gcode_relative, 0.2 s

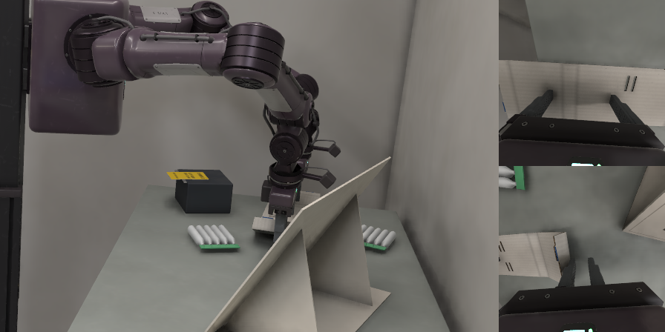R 465 -165 43, 8 18 -98, -39 -90 -20, 23. L 591 130 15, 1 0 -100, -42 -91 0, 109. Base. Camera -76 -1720 617, 27 93 -26, 96 -26 10

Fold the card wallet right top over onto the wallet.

T1 G91 G1 X7.8 Y16.8 Z20.8 A2.4 B-1.0 C0.1 S50.4
T2 G91 G1 X0.0 Y0.0 Z0.0 A0.0 B0.0 C0.0 S110.0
